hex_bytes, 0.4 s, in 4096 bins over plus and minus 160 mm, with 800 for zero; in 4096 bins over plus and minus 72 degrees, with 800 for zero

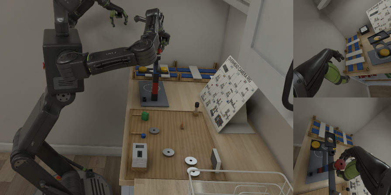R 88 475 1471, 3 100 -4, 47 2 88, 35, tips 15 22 124, 24 72 125, 6 71 125, -10 40 60, -21 39 54. L -147 419 1788, 16 98 7, -92 17 -35, 60, tips 15 -10 124, 24 -84 126, 6 -85 126, -10 -40 66, -21 -39 59. Base. Camera 1667, 3 46 89, 100 -5 0

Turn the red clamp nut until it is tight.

8118088027FE808D1ECC68098297ED8017EB7FB8067F37FC80180F7DF7FB80D7F180080080080080080061A800800800800800800800800800800800800800800800800800800
